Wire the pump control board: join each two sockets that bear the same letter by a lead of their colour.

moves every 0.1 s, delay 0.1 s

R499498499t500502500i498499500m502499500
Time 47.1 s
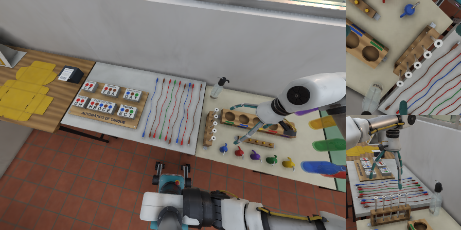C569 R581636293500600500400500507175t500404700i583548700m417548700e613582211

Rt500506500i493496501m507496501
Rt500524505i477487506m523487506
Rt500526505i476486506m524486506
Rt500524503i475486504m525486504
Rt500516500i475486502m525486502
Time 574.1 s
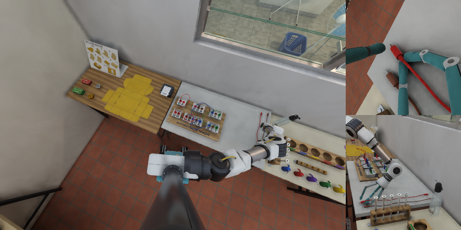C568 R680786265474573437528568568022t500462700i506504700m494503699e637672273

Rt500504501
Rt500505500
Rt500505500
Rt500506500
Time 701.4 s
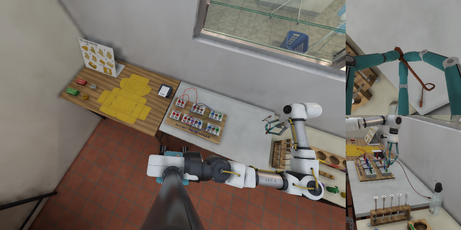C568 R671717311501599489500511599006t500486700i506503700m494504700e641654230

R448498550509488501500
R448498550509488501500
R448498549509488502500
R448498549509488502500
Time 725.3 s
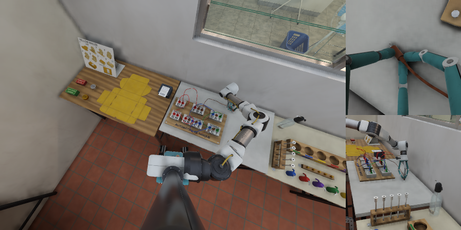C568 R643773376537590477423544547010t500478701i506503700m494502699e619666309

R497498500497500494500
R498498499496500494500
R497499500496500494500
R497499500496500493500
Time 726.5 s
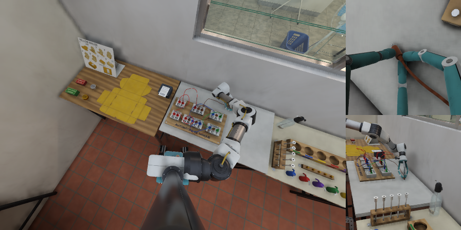C569 R643773376555577467435564541009t500479701i506501700m495501699e607672318

R498498499
hold
hold
hold
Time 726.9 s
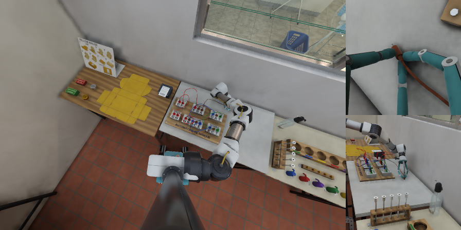C569 R642773376558573465438568539009t500479701i506501700m495501699e604673321

hold
Rt500507499i499503500m500504501
Rt500508498i498505499m500506501
Rt500508498i498505499m500506501
Rt500508498i498500499m500502500
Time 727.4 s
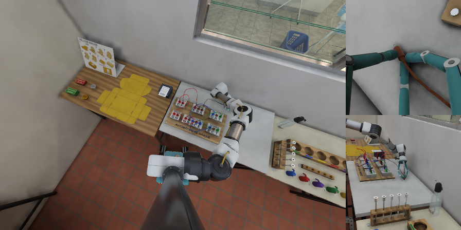C569 R642773376558573465438568539009t500485700i506507700m494506700e604673321

Ri498495499m501498499
Rt500506499i497492498m501493498
hold
hold
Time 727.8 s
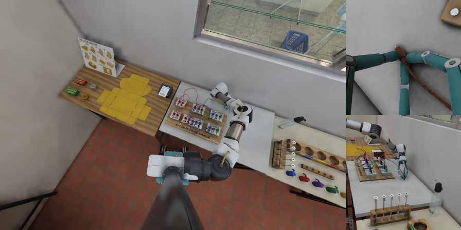C569 R642773376558573465438568539007t500487700i506507700m493506700e604673321

Rt500504499i500494500m502497500
Rt500506498i499493500m503496499
Rt500508498i499493500m504495499
Rt500508497i497492498m503494498
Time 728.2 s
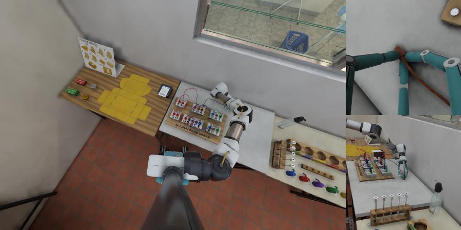C569 R642773376558573465438568539007t500486700i507506701m494504700e604673321

Ri496492497m503494498
Rt500508497
hold
hold
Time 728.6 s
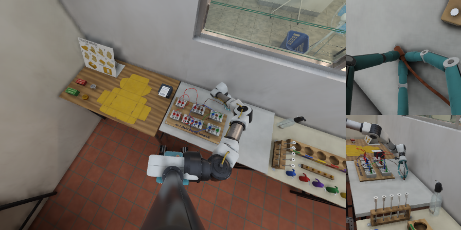C569 R642773376558573465438568539006t500486700i507505701m494503700e604673321

R499489498
R499479498
R499462499
R499452498
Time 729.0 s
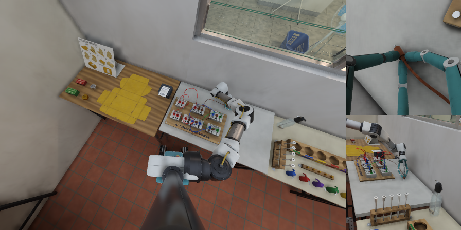C569 R643770376558573465438568539006t500487700i507505701m494503700e605671320

R499459499e509479497
R499475498
hold
hold
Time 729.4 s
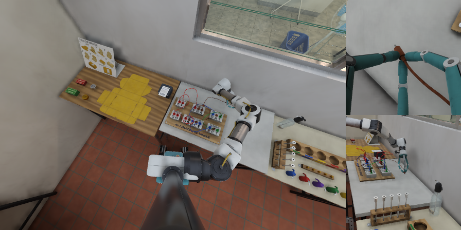C568 R643759376558574465438568539006t500487700i507505701m494503700e610664318

R499497499
hold
hold
R499484499501502502500
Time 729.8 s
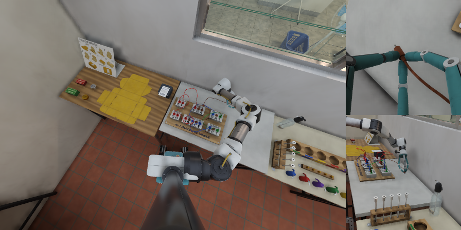C569 R643758376558573465438568539006t500487700i507505701m494503700e610663318

R499469499504504506500
R500452498509507512500
R500442496513510517500
R500436495517512520500e537465459
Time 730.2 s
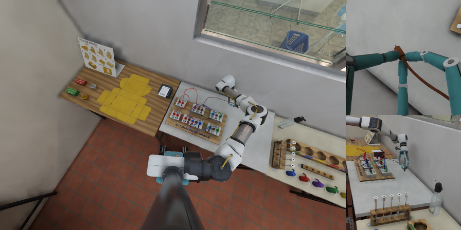C569 R642749376550580466435560546006t500487700i507505701m494503700e614659315

R497434492519513521500
R490436488520513521500
R483440482521514521500
R473449475521514520500
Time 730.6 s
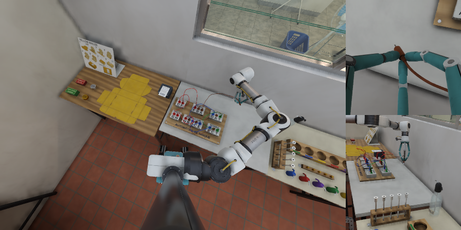C569 R639730374526595480432532565006t500487700i507505701m494503700e627648300

R466459469522514519500
R459471465523513518500
R456481462524513517500
R454490462524513516500
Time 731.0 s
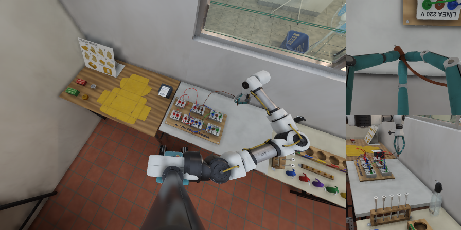C568 R627718367503600503439500579006t500487700i507505701m494503700e638646276

R455497463525514515500
R456505465525514514500
R458514466525513513500
R461527470519509510500
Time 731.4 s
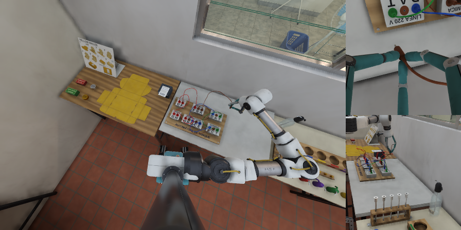C568 R612717357491594532455467583006t500487700i507505701m494503700e643652249

R464540474512505507500e494511455
R472552480e496507477
R480560486e498504492
R487560495e500503507
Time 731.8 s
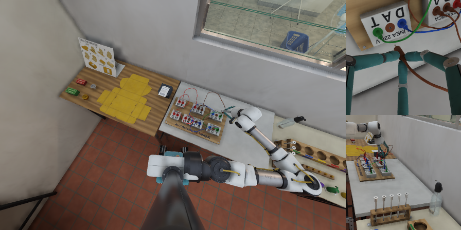C568 R602730350486588545463453580006t500487700i507505701m494502700e642655232

R492555504
R496540516
R500524523
R501510520
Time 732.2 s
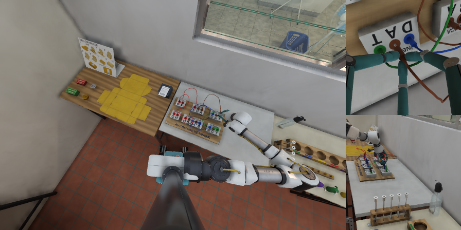C568 R599748353486588545463453580006t500487700i507505701m494502700e642656237

hold
hold
hold
hold
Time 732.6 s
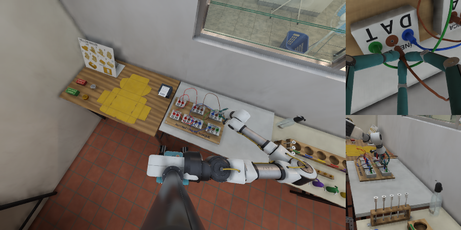C568 R600750357486588545463453580006t500486700i507505701m494502700e643656243

hold
hold
hold
R498498500
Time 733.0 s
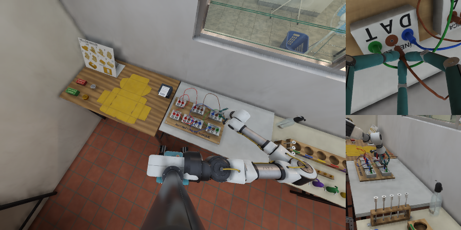C568 R600750357486588545463453580006t500486700i507505701m494501700e643656243

hold
hold
hold
hold
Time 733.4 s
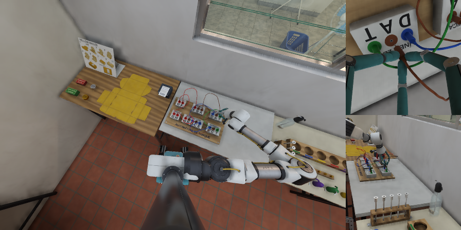C568 R600750357486588545463453580006t500486700i507505701m494501700e643656244

R499501499500500499500
R499503498499500499500
R499504498498500499500
R499504498497500499500
R499504498
